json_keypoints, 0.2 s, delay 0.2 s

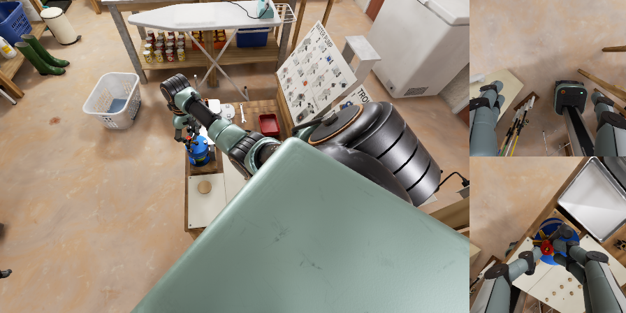R 570 -342 1002, 0 0 -100, -1 -100 0, 16, tips 0 -17 145, 12 16 146, -12 16 146. L 552 337 1086, 0 0 -100, 0 -100 0, 126, tips 0 75 145, 12 -74 147, -12 -74 147. Base. Head -50 57. Camera 100 -54 1674, 35 -42 -84, -76 -64 0
{"right": {"points": [570.5, -341.9, 1122.0, 570.4, -323.7, 1002.0, 569.9, -359.4, 1001.9], "thumb": [0.0, -17.2, 145.3], "index": [11.5, 15.7, 146.4], "middle": [-11.5, 15.6, 146.4]}, "left": {"points": [552.0, 336.7, 1205.8, 551.8, 263.5, 1085.9, 551.7, 409.6, 1085.7], "thumb": [0.0, 75.1, 145.4], "index": [11.5, -74.1, 146.5], "middle": [-11.5, -74.1, 146.5]}, "base": [0.0, 0.0, 0.000], "head": [-0.871, 0.993]}

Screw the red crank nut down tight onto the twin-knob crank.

{"right": {"points": [570.6, -339.8, 1121.9, 570.5, -324.1, 1001.9, 570.0, -355.0, 1001.9], "thumb": [0.0, -16.2, 145.0], "index": [11.5, 11.7, 146.4], "middle": [-11.5, 9.7, 146.4]}, "left": {"points": [552.0, 337.0, 1205.7, 551.9, 263.8, 1085.9, 551.7, 409.9, 1085.6]}, "base": [0.0, -0.1, 0.000]}
